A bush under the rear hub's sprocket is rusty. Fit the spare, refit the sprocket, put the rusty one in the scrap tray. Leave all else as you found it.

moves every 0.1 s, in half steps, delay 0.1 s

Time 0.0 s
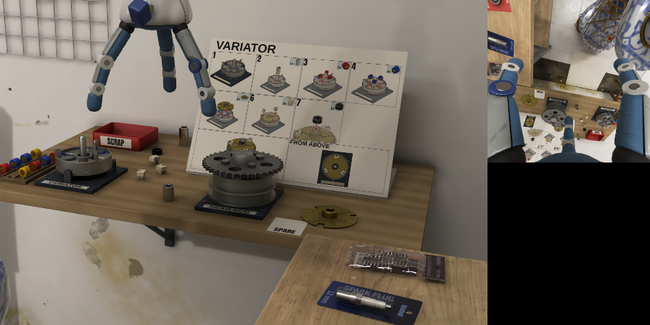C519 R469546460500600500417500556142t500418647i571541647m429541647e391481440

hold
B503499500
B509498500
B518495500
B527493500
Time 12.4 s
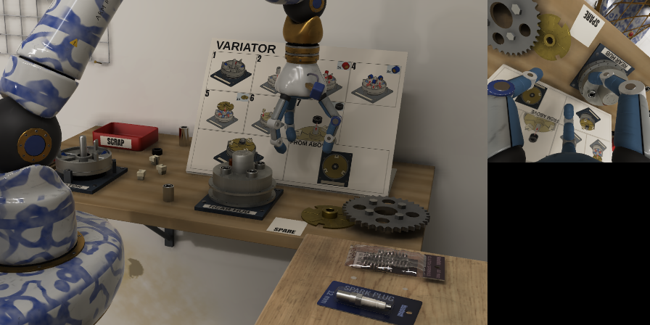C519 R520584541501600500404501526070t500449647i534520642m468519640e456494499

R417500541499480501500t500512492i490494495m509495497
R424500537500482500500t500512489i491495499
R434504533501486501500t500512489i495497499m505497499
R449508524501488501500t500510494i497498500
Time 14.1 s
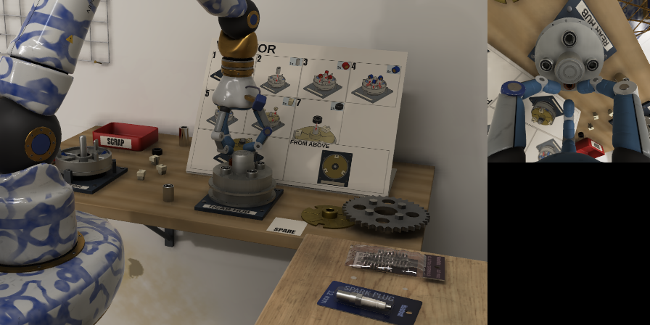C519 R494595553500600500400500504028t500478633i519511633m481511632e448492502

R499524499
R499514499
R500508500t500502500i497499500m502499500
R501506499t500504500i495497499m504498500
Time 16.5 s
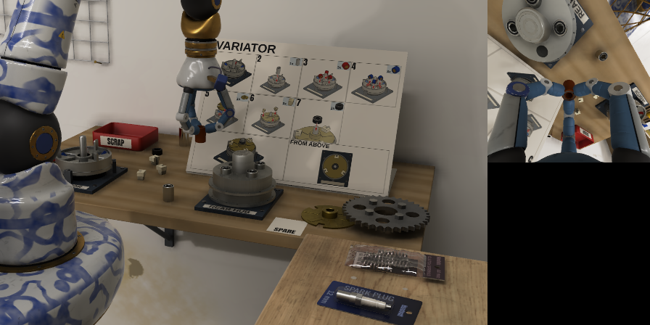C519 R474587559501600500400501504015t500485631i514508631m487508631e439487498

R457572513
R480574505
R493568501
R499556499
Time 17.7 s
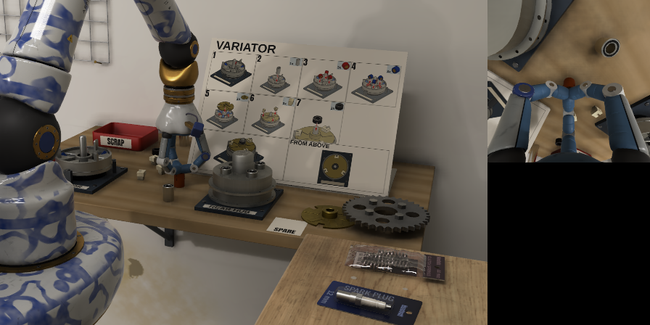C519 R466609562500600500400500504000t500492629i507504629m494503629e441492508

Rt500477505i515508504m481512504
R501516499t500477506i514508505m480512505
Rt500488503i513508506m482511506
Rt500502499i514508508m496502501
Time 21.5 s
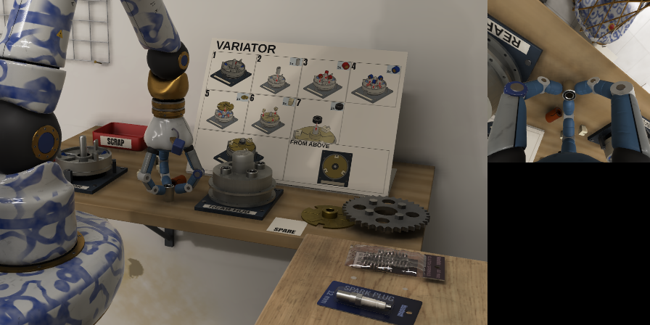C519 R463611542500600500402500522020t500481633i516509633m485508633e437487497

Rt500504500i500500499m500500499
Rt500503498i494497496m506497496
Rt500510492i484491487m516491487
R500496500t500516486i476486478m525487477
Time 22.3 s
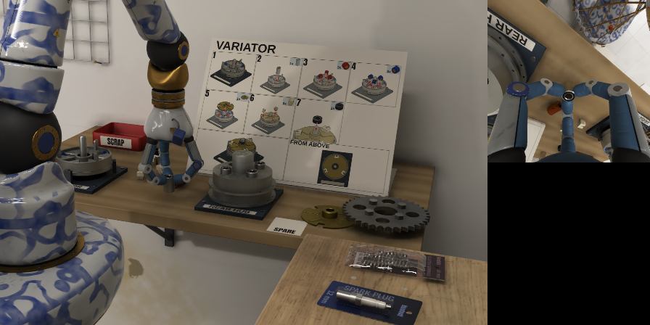C519 R463605542500600500402500520015t500485632i513509632m485506632e435486494

R535422513500490500500i477484477
R558434520499490501500
R576458527499488501500
R587480530500488500500
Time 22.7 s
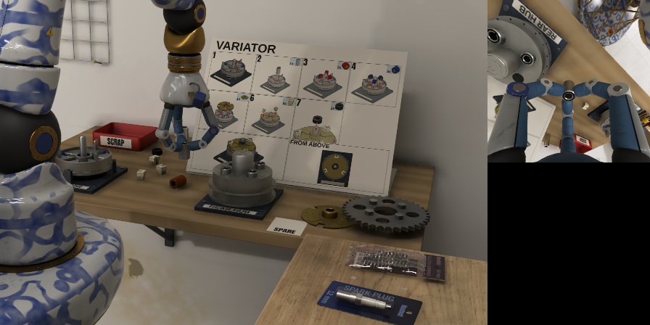C519 R474589546499600500401499512015t500485632i513509632m485506632e435485491

R587494530500490500500
R579502527500492497500
R559512521500494497500
R541520514501494499500
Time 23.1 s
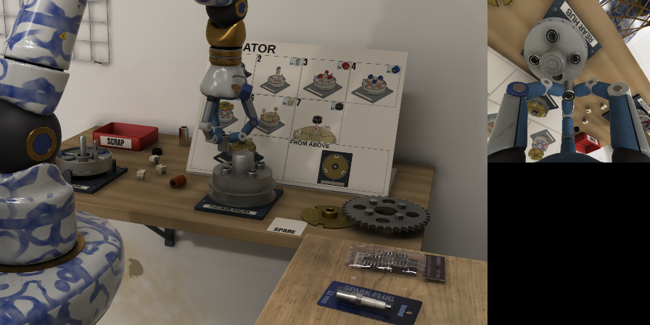C519 R491589552500600499400500506015t500485632i513509632m486506632e444489498

R521526507m527489475
R507526502
R500516500
R500506500
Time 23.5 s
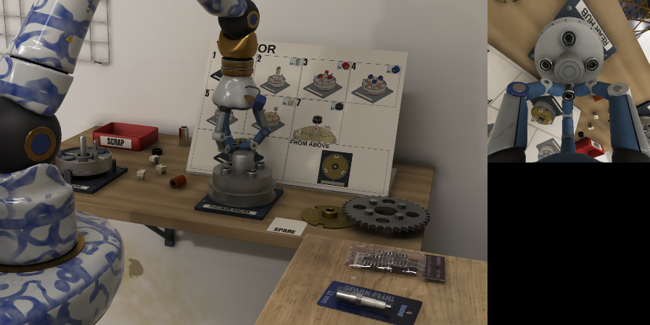C519 R494594553500600500400500504015t500485632i513509632m486506632e447491501

hold
hold
Ri477484477m528490475
hold
R500500500
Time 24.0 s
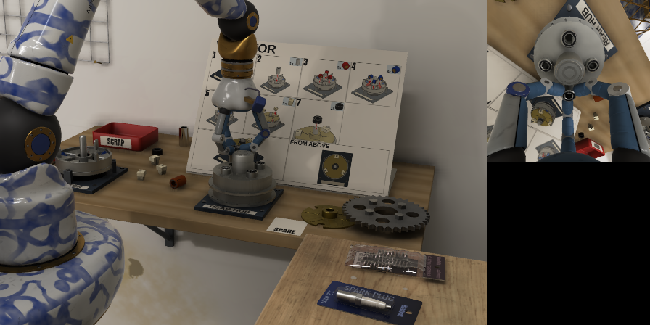C519 R494595553500600500400500504015t500485632i513508632m486507632e447491501

R500504500
R500508500
R500508500
R500508500
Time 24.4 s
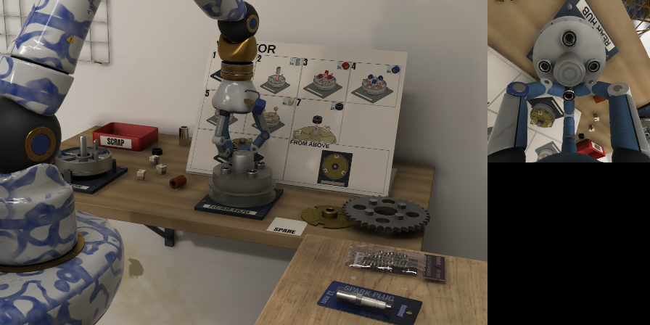C519 R494596553500600500400500504015t500485632i513508632m487508632e448492501

R499510499
R499512499
R500514500m526486476
R501518499
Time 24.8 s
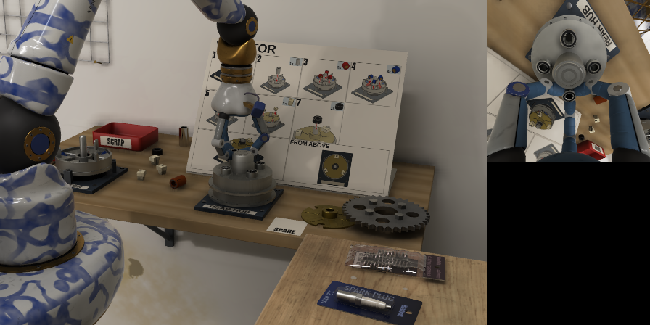C519 R493597553500600501400500504015t500485632i513508632m488510632e448492502

R500498500
hold
hold
hold
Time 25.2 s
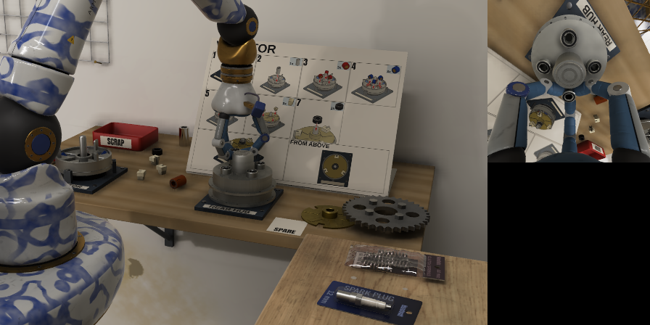C519 R493597553500600500400500504015t500484632i514508632m488509632e448492502

Rt500518486m524485476
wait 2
R499498499
hold
R499504499m523484476
R500510500
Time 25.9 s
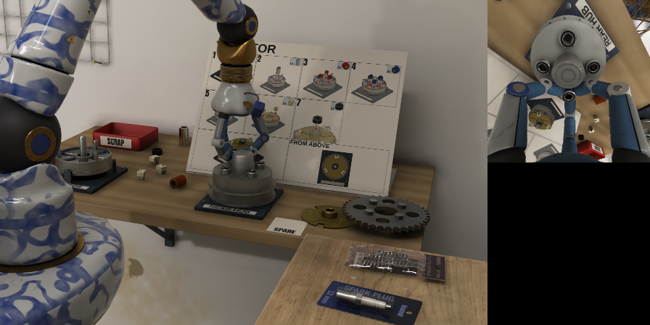C519 R493597553500600500400500504015t500484632i514508632m488509632e448492502

R500512500
R500512500
R500510500
R500510500
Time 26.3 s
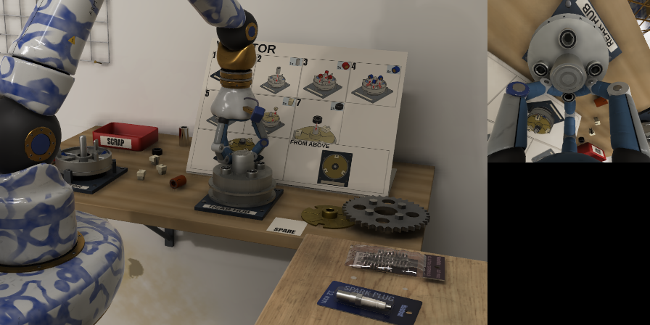C519 R493599553500600500400500504015t500484632i513508632m488509632e449492502

R500510500
R500508500
Ri476486478m523483476
hold
hold
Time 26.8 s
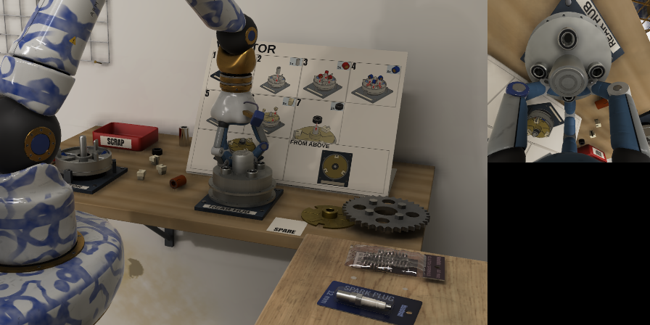C519 R493601553500600500400500504015t500484632i513508632m488509632e449493503

Rt500510493i486492490m513490489
Rt500501500i499500500m501500500
Rt500499500i501500500m499500500
R501502499t500498500i501501500m499501500
Rt500498500i501501500m498501500
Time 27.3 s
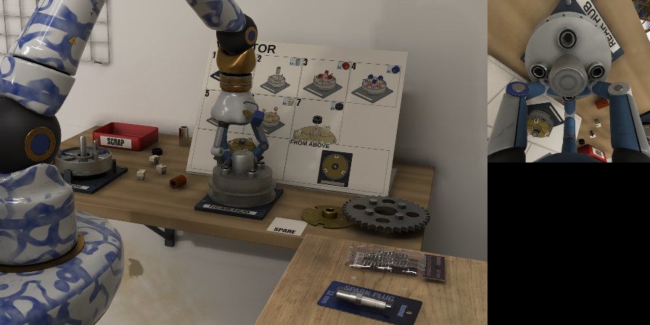C519 R493601553500600500400500504016t500483632i514508632m487509632e449493503

R500498500t500497500i502501500m498502500
R500484500t500494500i505502500m494503500
R501466499t500495500i503502500m496501500
R501448499t500493500i506504500m493502500
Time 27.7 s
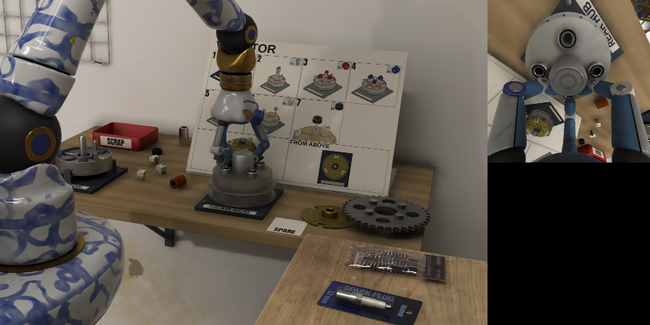C519 R493600553500600500400500504023t500480632i517510632m485511632e449493503

R500440500t500490501i510506501m490504501
R499444501t500488505i513508507m486507507
R501454501t500485513i513507512m487507512
R500474500t500485512i515509512m484509512
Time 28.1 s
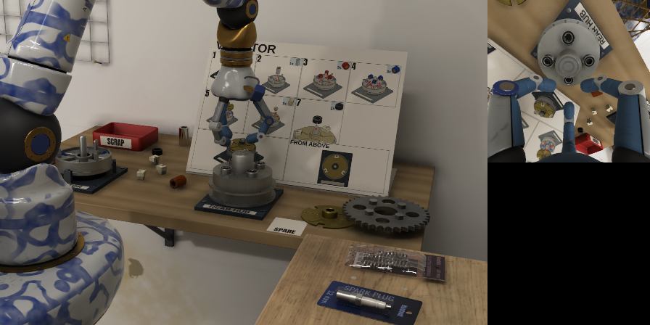C519 R493587553500600500400500504050t500467636i529517637m471517637e445489498

Rt500484508i516509508m484509508
Rt500481503i516509503m484509503
Rt500480501i516509501m484509501
Rt500483500i515508500m485508500
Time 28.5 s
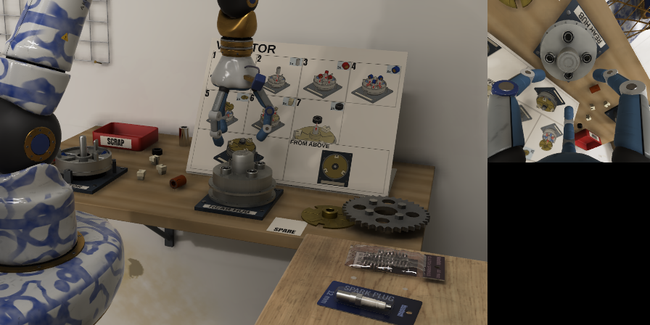C519 R493585553500600500400500504095t500444647i548528647m452528647e445489498

Rt500486498i514508499m486508499
Rt500479495i520512495m480512495
Rt500468487i528516488m472516488
Rt500468484i530517484m470517484
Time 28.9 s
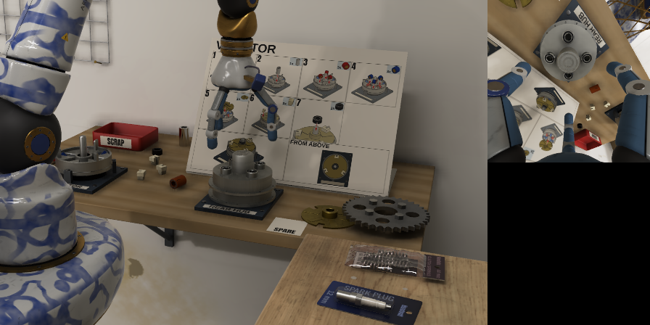C519 R493585553500600500400500504133t500425645i565537646m435537646e445489498

Rt500478487i522512486m478512486
Rt500489491
hold
hold
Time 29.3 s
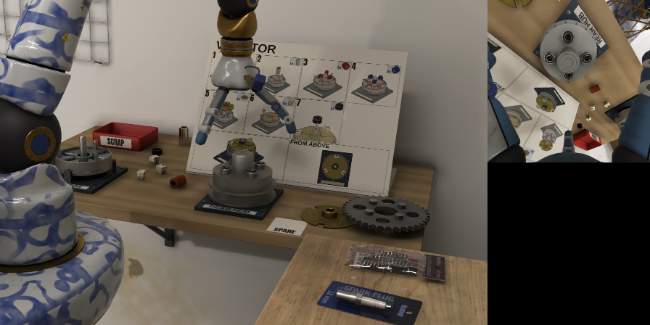C519 R493585553500600500400500504142t500392629i595554630m405554630e445489498

R516498493t500501501i499500501m501500501
R533496485500504500500t500507506i493496504m507496504
R554498473500506500500t500512510i488494508m512494508
R571498465500506500500t500511508
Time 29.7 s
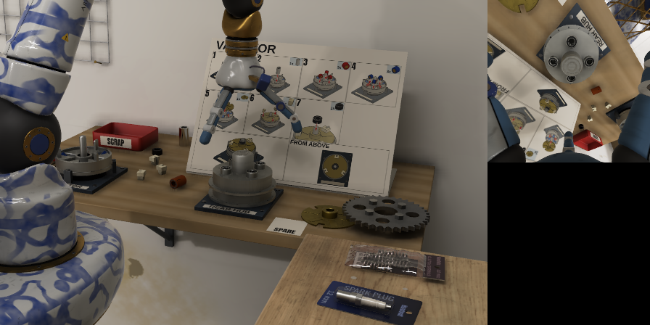C519 R496584552500600500400500505142t500393629i593554631m406554631e446490498

R584500461500508500500t500512509i491495507m509495507
R591500457500508500500t500505503
R593500455499508499500t500503503i495497504m505497504
R593500455499510499500t500502501i495497503m505497503
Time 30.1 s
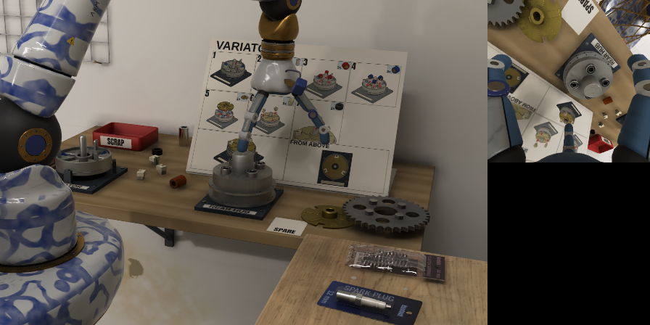C519 R514584544499600500401499511142t500407640i582547639m418547639e454493498

R593502455501510499500t500514506i481489508m519489508
R593502455501508499500t500501500i498499501m502499501
R593500455499508499500t500509504i486492506m514492506
R593502455499510499500t500495498i508505496m492505496
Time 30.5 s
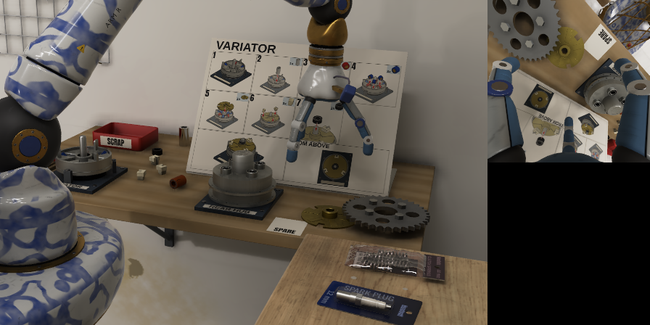C519 R534584534499600500401499517142t500415644i570540646m430540646e466500498

R590512455501510499500e558550500
R584522458501508499500
R570540466500508497500m496502498
R551556476499508499500
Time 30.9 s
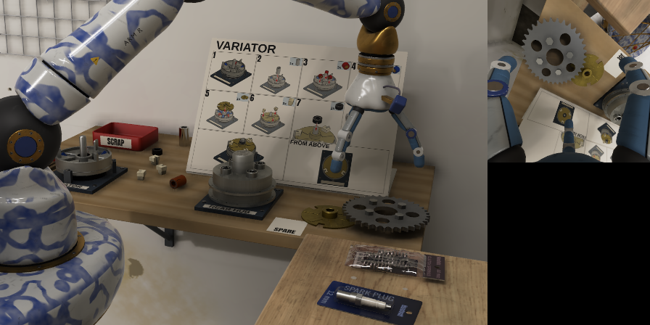C519 R553586525499600500403499524142t500411642i576544642m424544642e479511497

R531562486499506499500i501500500
R516558493500504497500
R504544496501504499500
R500532497
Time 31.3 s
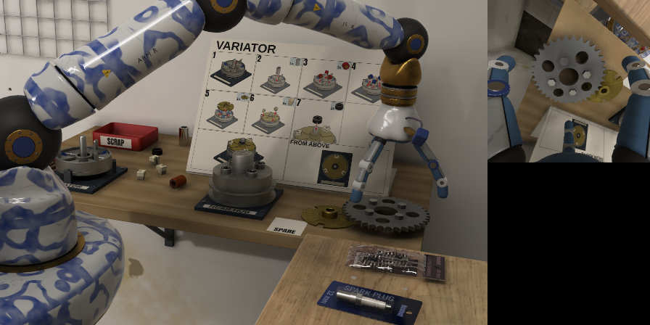C519 R561599521500600500404500528142t500410641i578545642m422545642e486520497

R500518500
R499506501499502499500
hold
R500498500
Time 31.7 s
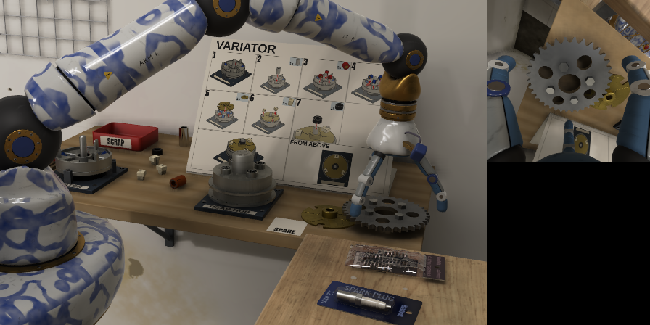C519 R561603521500600500405500530142t500410642i578545642m422545642e487521497

hold
hold
R499516501
R497532503
R499534501
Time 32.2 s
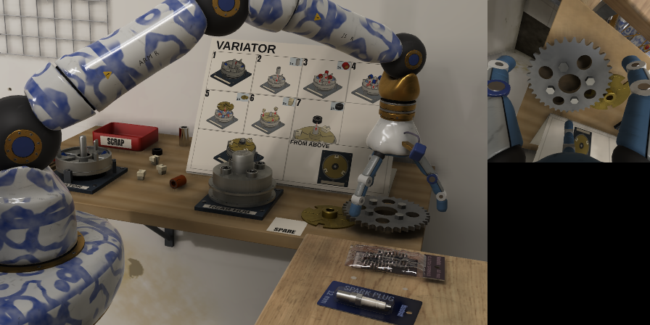C519 R561604521500600500405500530142t500410641i578545642m422545642e487521498

R500526500t500503502i498499502m501499501
R499514499t500508505i493496505m506496505
R500506500t500511505i489494505m510494505
Rt500510503i488493503m511494503
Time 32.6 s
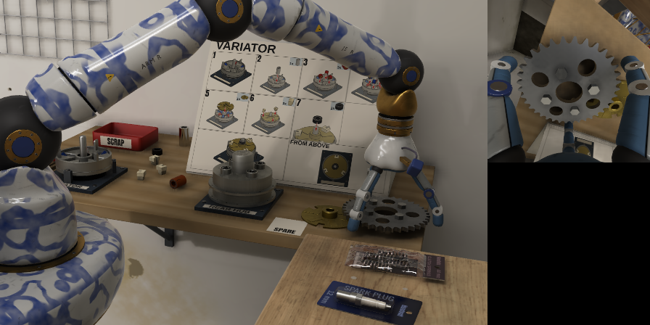C519 R561610521500600500405500530142t500415645i574543645m425543644e488523498

R500500500t500507501i490494501m511494501
Rt500499500i490494504m509495504
Rt500515504i471483507m529483507
Rt500532505i451472504m548472504
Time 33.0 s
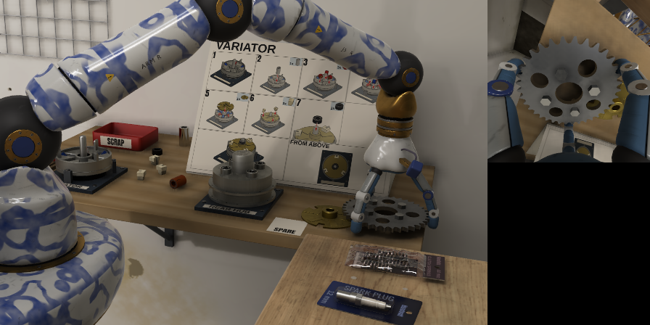C519 R561611521500600500405500530142t500419646i570540645m431540645e488523498

Rt500538505i446470501m553470501
hold
Rm553470501
R500496500
R500480500t500535504
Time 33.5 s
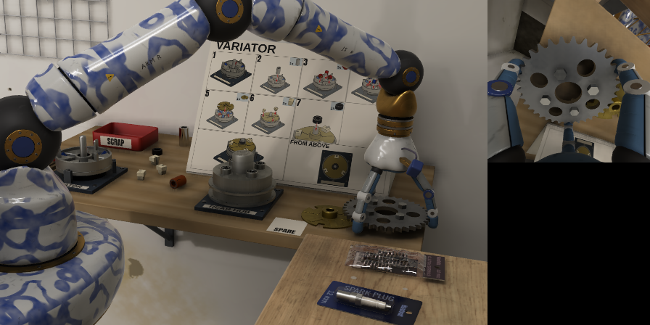C519 R561610521500600499405500530141t500420646i568538647m432539647e488523498

R500456500
R497426500
R491402503
R474398511t500536505
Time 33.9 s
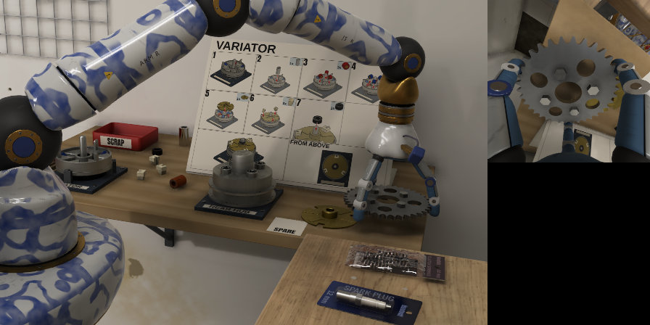C519 R561600521500600500405500530141t500420646i568538647m432538647e485518497

R453408520
R427434528
R409460535
R400480538e428440508
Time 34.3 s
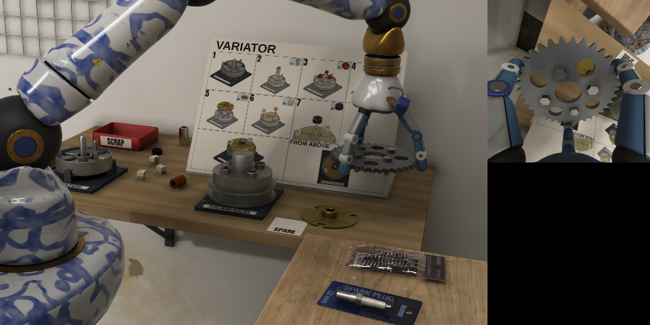C519 R552585525500600500405500530141t500420646i568538647m432538647e477508497

R399490539e429448507
R396496539e432456501
R396496539i448472501m552469501
R399494539
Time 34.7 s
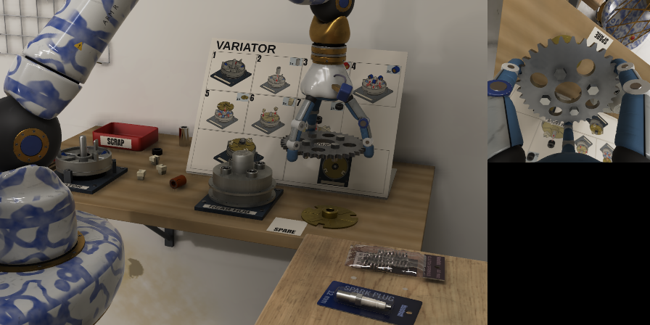C519 R530583533501600500405501530141t500420646i568538647m432538647e461497498

R400494538
R404494536
R413498534
R433510526
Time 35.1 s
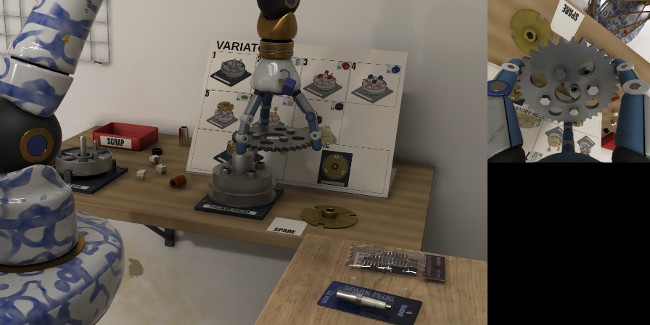C519 R506583542501600500405501530141t500420646i567538647m431538647e447489496

R454524516501500501500
R476528509t500537505i450471500
R490526504
R497514500
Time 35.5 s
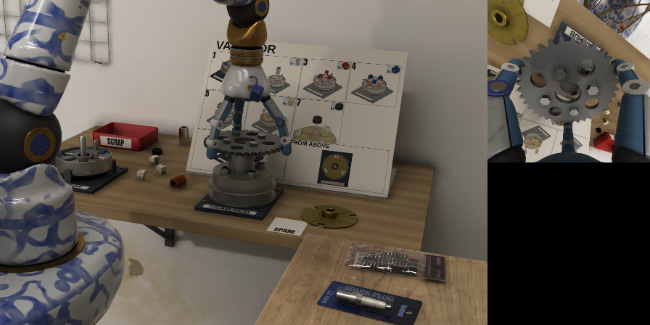C519 R498588545500600500405500530141t500420646i567538647m431538647e445489496

R501502499
hold
hold
hold
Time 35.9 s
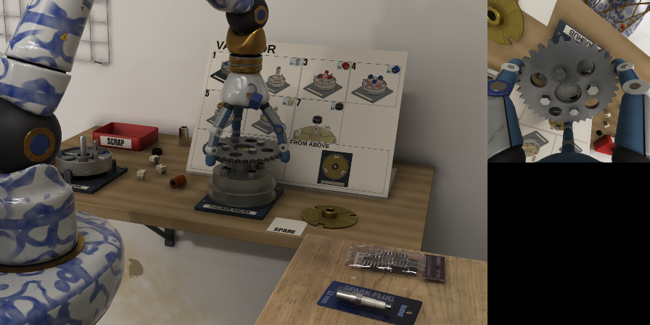C519 R497591545500600500405500530141t500420646i567538647m431538647e446489497

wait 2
R499496499
R499500499
R499504499
R499506499
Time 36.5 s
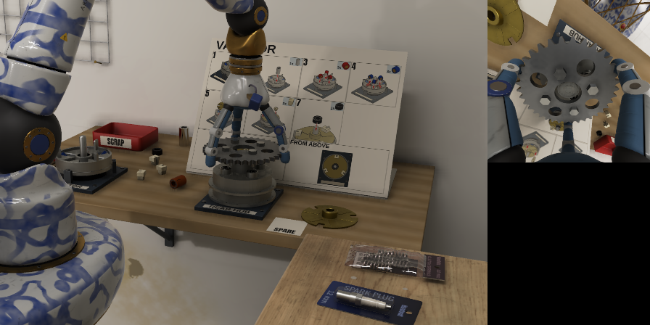C519 R497591545500600500405500530141t500420646i567538647m431538647e446489497

R499506499m552468501
R500506500
R500506500
R500506500
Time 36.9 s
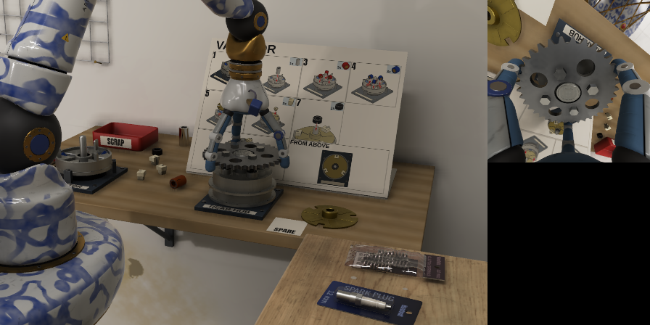C519 R497594545500600500405500530141t500420646i567538647m431538647e447490498

R499506499
R499506499
R500506500
R500504500
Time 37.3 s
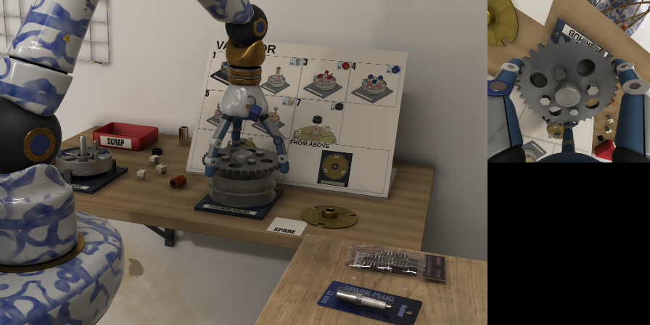C519 R497597545500600500405500530141t500420646i567537647m431538647e448491499

R500504500t500538505i451471501m551468501
R499506499
R499504499
hold
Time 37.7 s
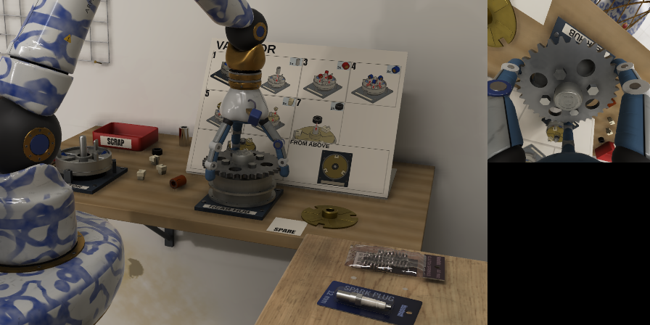C519 R497598545500600500405500530141t500420646i567537647m431538647e448491499

R500502500
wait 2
R500508500t500519505i475485505m526484506
Rt500499500i500500501m500500501
Ri501500500m499500500
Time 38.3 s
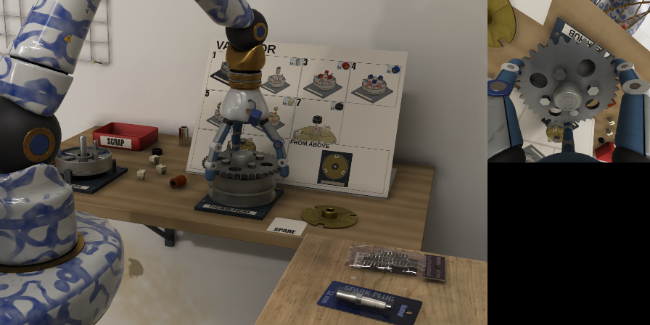C519 R497598545500600500405500530142t500419646i568538647m431538647e448491499

Rt500499500i500501500m499500500
Rt500500501i500500501m500500501
R500500500t500499500i500501500m499500500
R500480500t500494497i506504497m495504497
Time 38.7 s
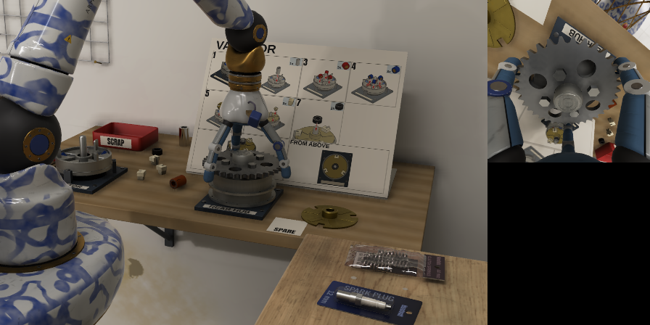C519 R497599545500600500405500530142t500416645i571540646m427540646e449491499

R500460500500502500500t500509503i492497503m509497503
R497452500500512500500t500526507i470484507m530485507
R497454503500522500500t500541507i450472504m550473505
R491462505500528500500t500500499i502502498m495503498
